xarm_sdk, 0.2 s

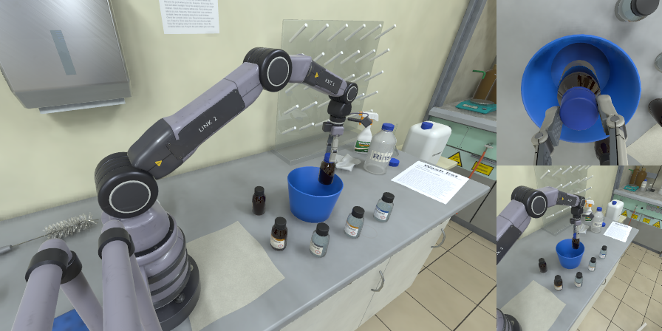R 586 41 236, 0 0 -100, -46 -89 0, 33. Camera 24 -421 591, 42 75 -51, 87 -49 0
arm.set_servo_cartesian([585.6, 40.6, 236.2, -179.9, 0.0, -27.7])
arm.set_gripper_position(309)

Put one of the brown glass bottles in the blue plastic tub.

arm.set_servo_cartesian([584.9, 39.7, 196.7, -179.9, 0.1, -27.7])
arm.set_gripper_position(3)
